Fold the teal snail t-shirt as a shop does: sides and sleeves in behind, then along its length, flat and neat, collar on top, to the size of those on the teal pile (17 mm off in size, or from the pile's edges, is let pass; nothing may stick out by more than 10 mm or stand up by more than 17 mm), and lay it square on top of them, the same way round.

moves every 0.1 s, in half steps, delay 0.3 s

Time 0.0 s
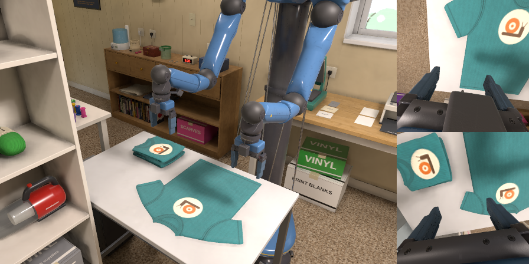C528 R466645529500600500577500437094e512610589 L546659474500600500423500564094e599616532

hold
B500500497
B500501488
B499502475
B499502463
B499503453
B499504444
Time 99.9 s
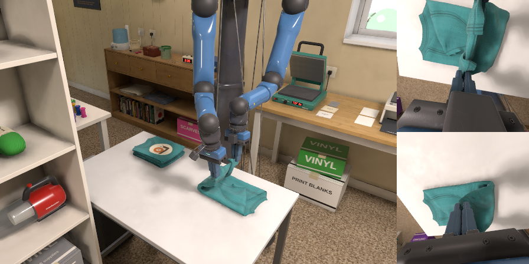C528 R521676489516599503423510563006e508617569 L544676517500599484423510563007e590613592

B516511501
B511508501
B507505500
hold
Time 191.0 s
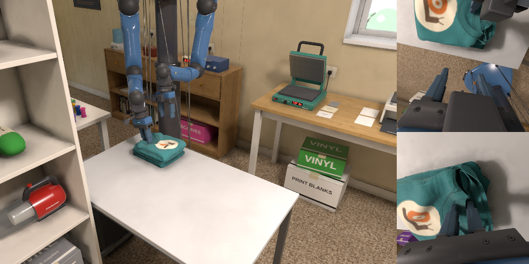C528 R441691581520597485422525558020e413629668 L463670612508598482421517559060e501629688

R504500497500500500496
R504500497500500498500
R506498497497500496495
R504498497495500495500
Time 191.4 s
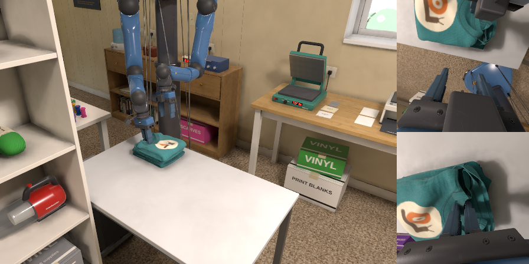C528 R442691580516598488421521558013e414628666 L463670612508598482421517559060e501629688

R504498499495500493500
R502496500497500493500
R500496498497500494500 L500500500
R500498498497500496500
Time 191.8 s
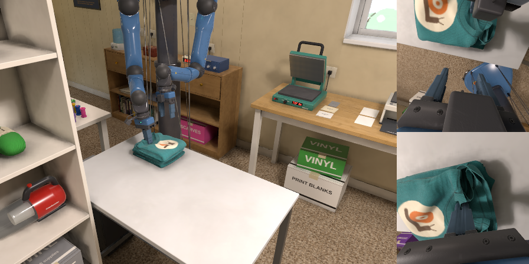C528 R442691580519597486422523558002e414629666 L463670612508598482421517559060e501629688

R500498500497500496500
hold
hold
hold
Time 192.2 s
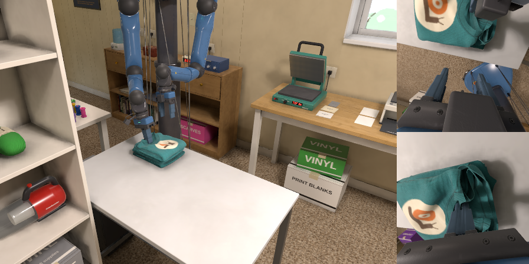C528 R443691579523596483423528557002e413629668 L463670612508598482421517559060e501629688

R500496502498500498500
R498492502495500495500
R494490503495500493500
R495488505494500491500
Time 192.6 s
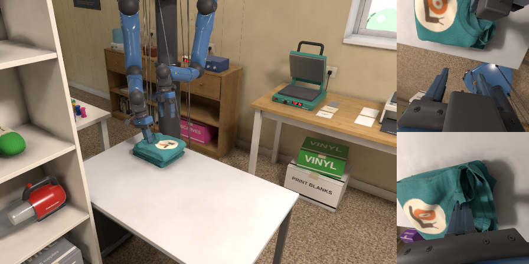C528 R443690580524596482423530557002e413629668 L463670612508598482421517559060e501629688

R495488505494500491500
R493490503492500489500
R493492505492500489500
R491492508494500489500
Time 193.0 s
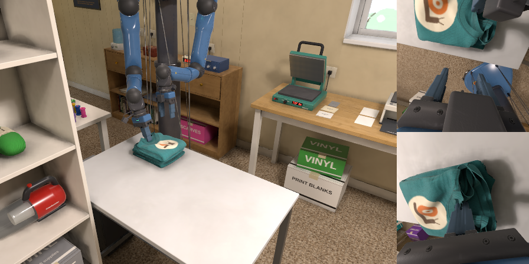C528 R442688581529593478425536555002e412630672 L463670612508598482421517559060e501629688

R491492506494500491500
R491494508492500491500
R491494508492500491500
R489496508494500491500
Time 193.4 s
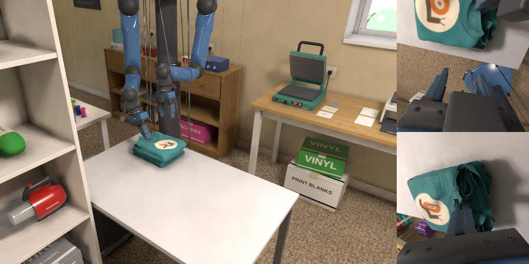C528 R440686582536589473428545553002e410631676 L463670612508598482421517559060e501629688

R489496506495500493500
R493498507495500495500
R497500505
hold
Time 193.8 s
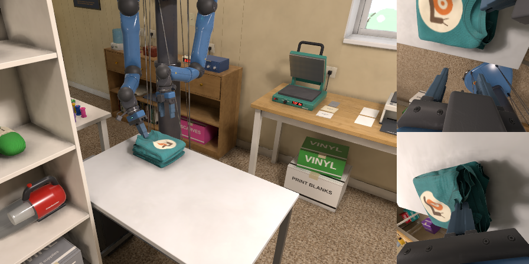C528 R438685583542585469431552551002e409632681 L463670612508598482421517559060e501629688

hold
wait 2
R496500501500500498500
R491500504497500496500
R489502506497500496500
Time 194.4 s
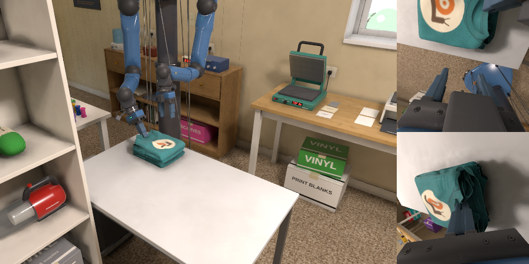C528 R437685584543584468432554550002e409632683 L463670612508598482421517559060e501629688

R491502506497500496500
R491504506
R491506504
R493508503
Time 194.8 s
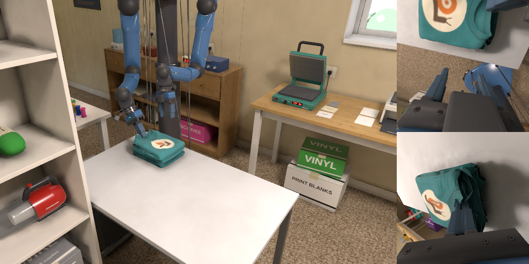C528 R435686585545583466434556549002e408632684 L463670612508598482421517559060e501629688

R493508503
R494510503
R496510503
R496510503
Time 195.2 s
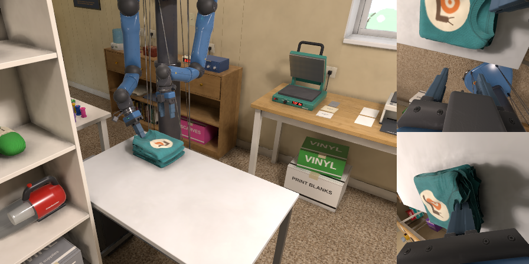C528 R434687586546582466434557549002e408633685 L463670612508598482421517559060e501629688

R496508501
R498506500
hold
hold
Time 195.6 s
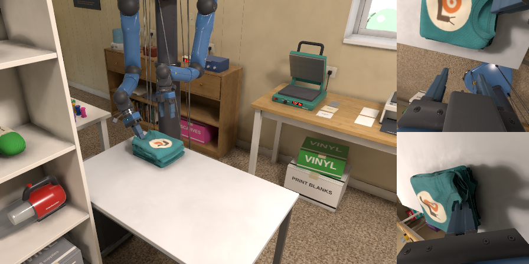C528 R433689586546582466434557549002e408633686 L463670612508598482421517559060e501629688

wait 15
R498498502500500498522
R497498505
R495498505500500500500
R495496505
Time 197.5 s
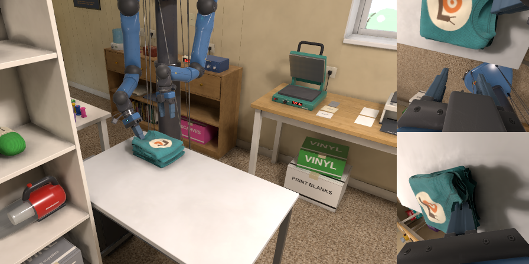C528 R432690586546582466434557549002e408633685 L463670612508598482421517559060e501629688

R496496503
R496496503500500500506
R493490505500500502500
R487484508503500504500
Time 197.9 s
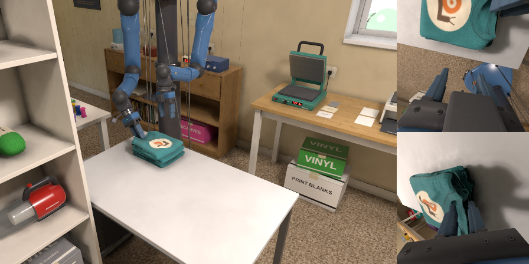C528 R431689587546582466434557549024e408633686 L463670612508598482421517559060e501629688

R485480509505500505500
R487476505505500505500 L500500500500500500490
R489474498506500509500 L493502495
R492476489510498510500 L488502490502500502500
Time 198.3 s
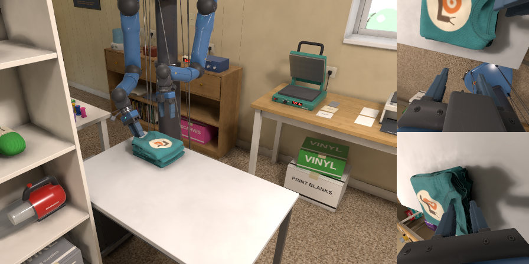C528 R429687588545583467433556549030e408633687 L463670612508598482421517559060e501629688

R490476479514498512500 L483504487
R487476474517498515500 L481506483503498504500
R487478472519498517500 L476508482505500503500
R488480470519498517520 L476508482505500503500
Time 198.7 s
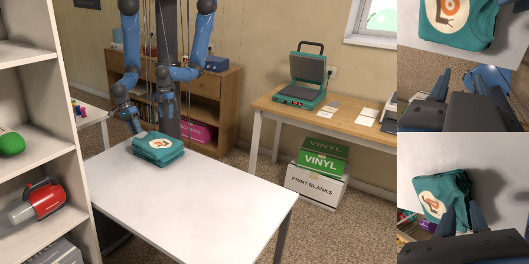C528 R427681587539588473429548552030e408632684 L461670611507598483421516559050e500629687

R492482471517498517500 L476506482
R497486472515498517500 L476506482503500504500
R501488473514500518500 L477506484505500503500
R503490473513500516500 L479504486505500503500
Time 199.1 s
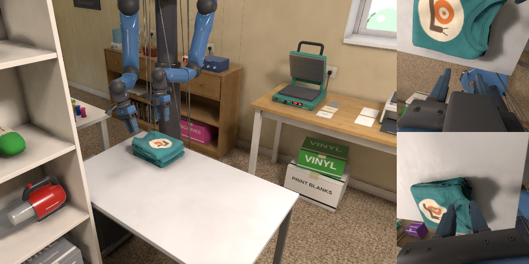C528 R424677581528595486424531557030e408630670 L456672606505599485420513559050e496627682

R503494475513500514500 L481504487
R504496477510500512500 L486504488502500502500
R504496487505500507500
hold
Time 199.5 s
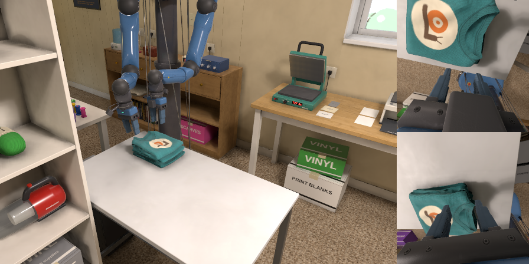C528 R424675575516599497421515559050e410626657 L451674603503599489420510559050e493624677

L500500502
hold
hold
hold
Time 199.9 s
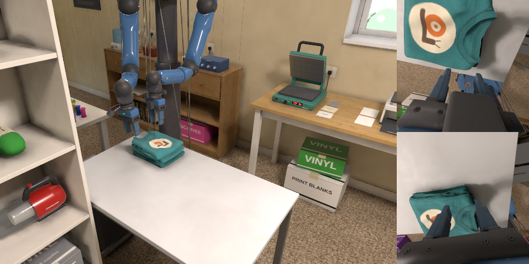C528 R425674572511599501420509560050e412623651 L450674602503599490420509559050e492623675

R511508494500500502474 L506506491500500502474
R520514488503500504500 L511512484501500504500
R524514485505500503500 L515514481503500504500
R524512485503500504500 L515514481503500504500
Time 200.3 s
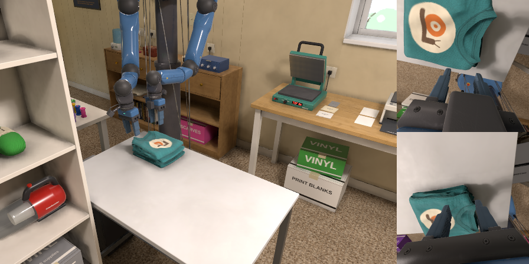C528 R425674572511599501420509560050e412623651 L450674602503599489420509559050e492623675

R522514486503500504500 L515514481501500504500
R522514488 L513514481501500504500
R522512488503500504500 L513514481501500506500
R522512486503500504500 L515512483503500506500
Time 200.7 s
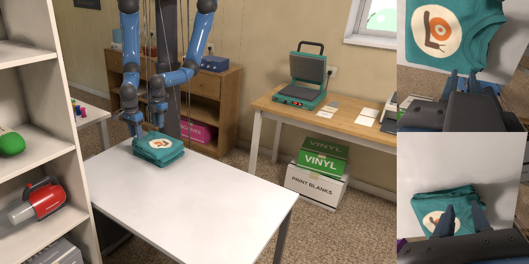C528 R430678569508600503420505560028e414620647 L453678597500600491420505560024e493622672

R522514486503500504500 L515514483503500504500
R520514488503500504500 L513514481501500504500
R515512491 L508512488
R506510499 L504510497
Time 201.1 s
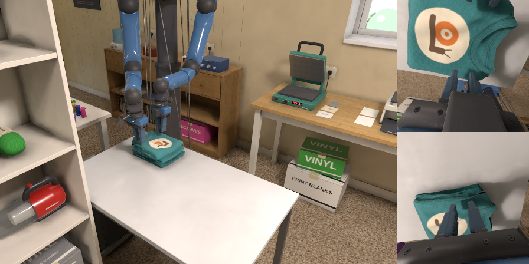C528 R435681566506600506420501560024e417616642 L456681593496600493420501560024e494621669

R500512502 L500512502
R498514502 L500514502
R500516500 L500516500
R502518498 L502518498
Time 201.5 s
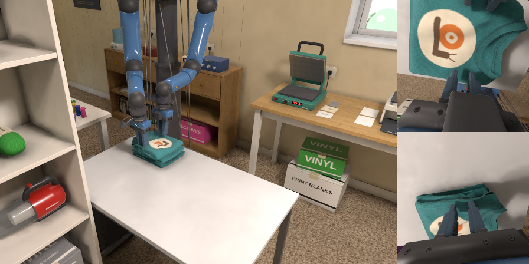C528 R437684564505600507420500560024e419614638 L458684591495600493420500560024e495620667

R502516498 L502518500
R502516500 L502516500
R500514500 L500512500
R500510500 L500510500
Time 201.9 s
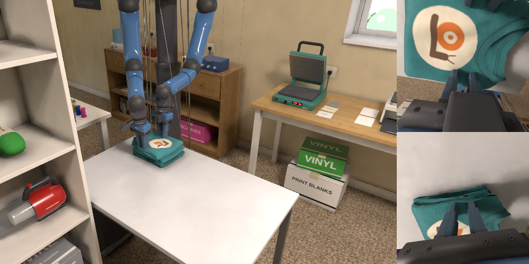C528 R437688564505600507420500560024e419613637 L458688591495600493420500560024e494619667

hold
L500502500
hold
hold
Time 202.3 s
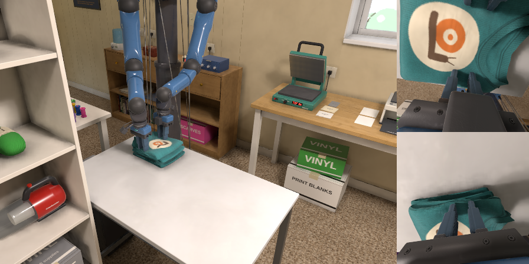C528 R438691564505600507420500560024e420612636 L458691591495600493420500560024e494619667

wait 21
R500502500502500500500
R500502500502500502500 L500502500502500502500
R500504500503500504500 L500504500505500503500
R500504500503500506500 L500504500505500505500
R500504500503500506500 L500504500503500506500
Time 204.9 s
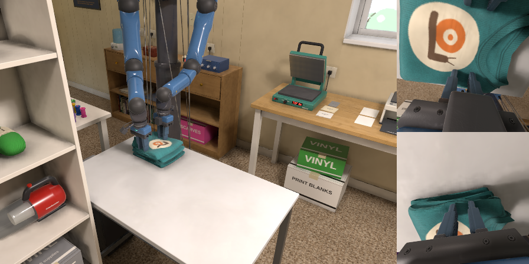C528 R438691564505600507420500560024e420612636 L458691591495600493420500560024e494619667

R500504500503500504500 L500504500503500504500
hold
hold
hold
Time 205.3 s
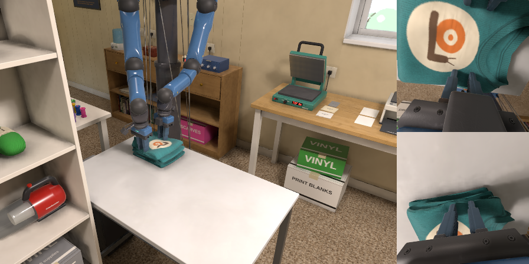C528 R438691564502600509420496560024e421610633 L458691591492600495420496560024e495618665

hold
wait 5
R498502502503500504506 L498504502503500504506
R495502505505500505514 L495502505503500507514
R493502505 L493502505
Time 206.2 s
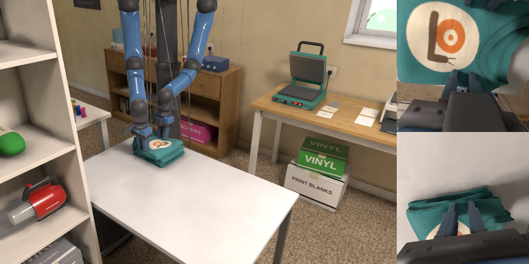C528 R438691564501600510420495560024e421609633 L458691591491600496420495560024e495618665

R491502506502500502522 L493502507502500502523
R491502508500498500500 L491502508502500500500
R491502508498498498509 L491504506500500498516
R491502506 L493504505497500496500
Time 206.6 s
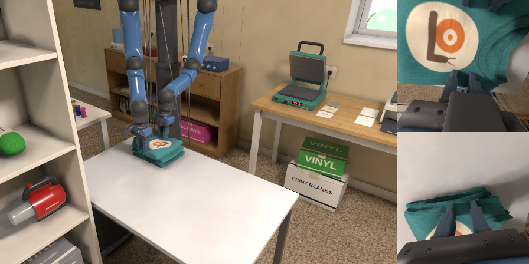C528 R437691565499599512420492560038e421608632 L457691591488599497420492560026e495618665

R493504505500500498510 L493504505498500498509
R491504508500500498500 L491504506500500498500
R491502508500500498509 L493504505500500498510
R491504508500500498500 L491504508
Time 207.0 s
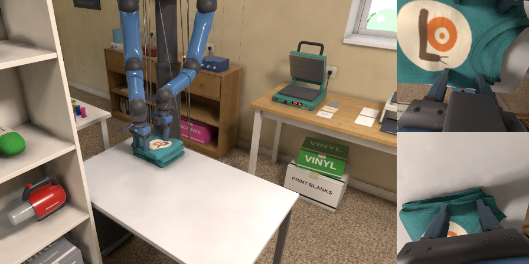C528 R435691566500599511420493559056e420611635 L455691593490599497420494560056e494619666

R491502506500500498508 L493502505500500498508
R491502508500500500500 L491504506
R493502507500500500507 L493504505500500500508
R493502505500500500500 L493502505
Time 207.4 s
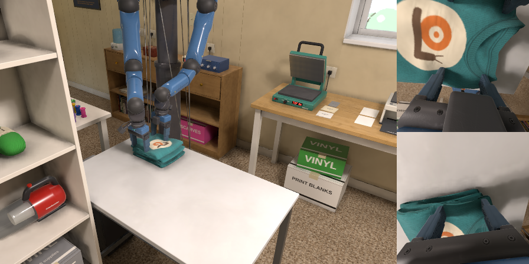C528 R433691567501600510420495559074e418613638 L454691594491599496420495560074e494619667

R493502505500500500505 L493502505500500500504
R493504505 L493504505
R494502503500500500497
R496502503 L496502503
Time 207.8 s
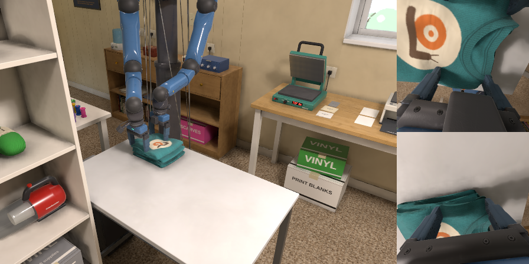C528 R432691568502600509420496559089e417615640 L452691595492600495420496560089e493619668

hold
R498502502500500500509
hold
hold
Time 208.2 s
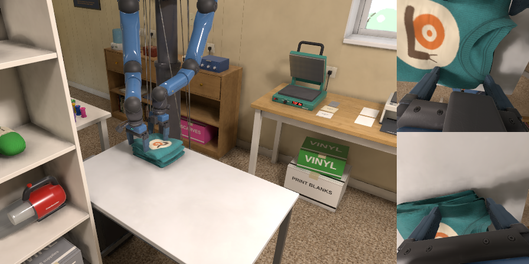C528 R431691569502600509420497559094e417616641 L451691596492600495420497560093e493620668

R500502500502500502500
hold
hold
hold
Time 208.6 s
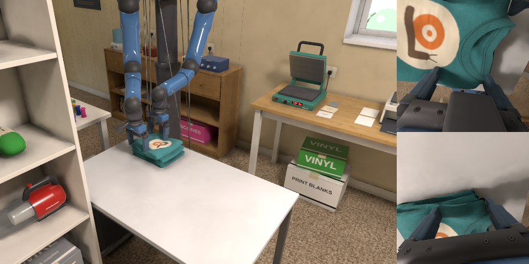C528 R431691569503600508420497560093e417616641 L451691596492600495420497560093e492620668

R496492503500500500500 L498494502500500500500
R497482505 L497484505
R494476503498500498500 L495478505500500500500
R493472503497500496500 L493474507498500498500
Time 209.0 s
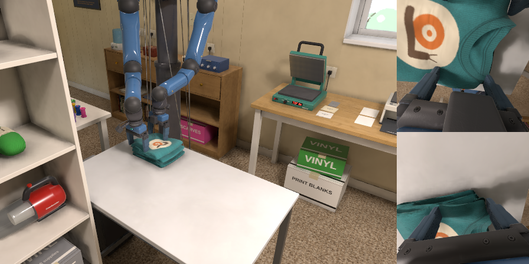C528 R431691569502600509420497560093e417616641 L451691596492600495420497560093e492620668

R491470504497500496500 L494470509497500496500
R491470504497500494500 L494470509495500495500
R489470506497500494500 L496470511495500493500
R487470505495500493500 L494470513495500493500
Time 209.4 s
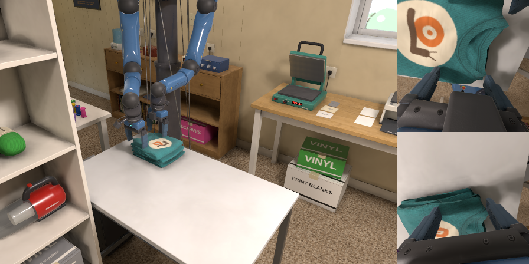C528 R429685570504600507420499560093e415618644 L450686597494600494420498560093e493621670

R484472503494500491500 L492470514494500491500
R482472503494500491500 L493472516494500491500
R483474505494500491500 L495474515494500491500
R483478505492500491500 L495478515494500491500
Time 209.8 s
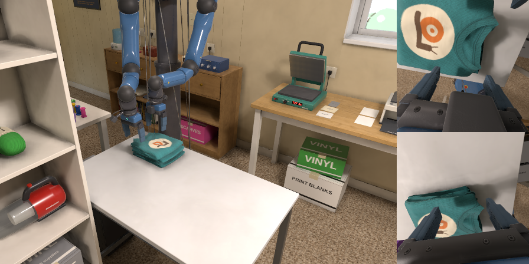C528 R427679571509599504420505560093e413621648 L449679600499599490420505560093e492622673

R484480503492500491500 L494480513494500491500
R486484503495500493500 L496484513494500491500
R492490501 L497490507
R498496500500500498500
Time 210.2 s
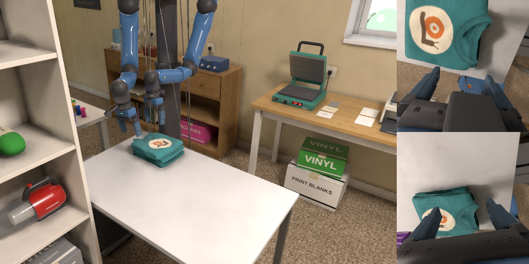C528 R423673572516599498421514559093e410623652 L447673603506599485421514559093e491623676

hold
hold
hold
hold
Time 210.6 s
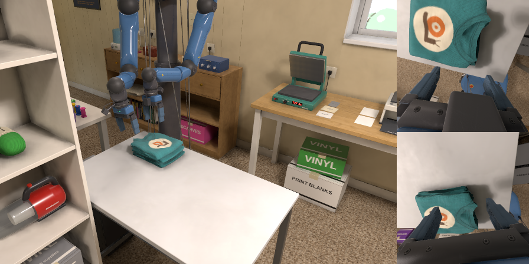C528 R421671572519598496421518559093e409624653 L447672604509598483421517559093e490623677

R505506507500500500460 L503498507500500500477
R510510512498500502460 L508498513
R514514518498500502460 L513498514
R516516521498500502460 L517496515
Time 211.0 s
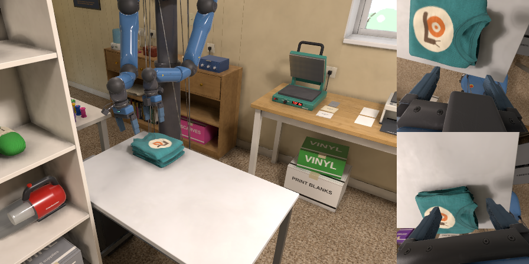C528 R421672572519598497421517559093e409624653 L447672604509598483421517559093e490623677

R519518523498500502460 L517496517500500502500
R519520523498500502473 L518496519
R519520525496500503500 L518496521
R519520527 L518496521
